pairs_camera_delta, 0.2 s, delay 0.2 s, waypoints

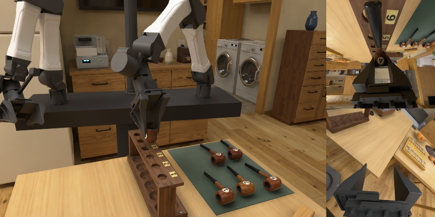R -401 36 733, 48 75 -45, -60 -10 -80, 75. L -36 67 681, 27 89 -36, 89 -9 45, 34. Camera 447, 2 -94 -35

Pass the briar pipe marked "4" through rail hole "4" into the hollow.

R: position x=+0 y=+0 z=+0 | L: position x=+37 y=-4 z=+7 rotation rx=+4.9 ry=-14.5 rz=+0.1 grip=-10
